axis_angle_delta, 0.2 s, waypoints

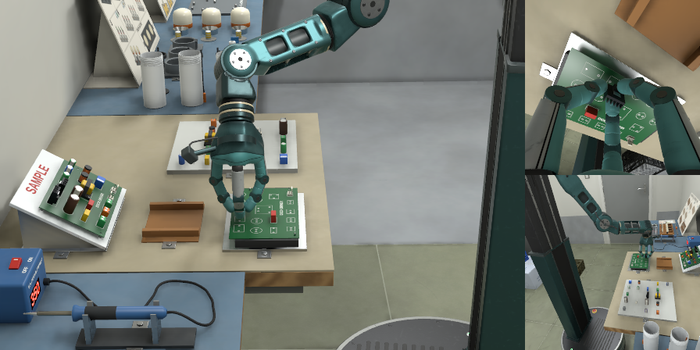R 388 323 40, 0 0 -100, 17 -99 0, 15, tips 0 -16 153, 14 8 153, -13 8 153. Base. Camera 115 1656 749, 15 -89 -43, -99 -16 -2

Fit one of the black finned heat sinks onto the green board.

position: 0.0 0.0 -0.2; rotation: -0.01 0.00 -1.00 0.5; gripper: 0.0; thumb: 0.0 0.0 0.0; index: -0.7 -0.4 -0.3; middle: 0.6 -0.4 -0.3
base: 0.0 0.0 0.0
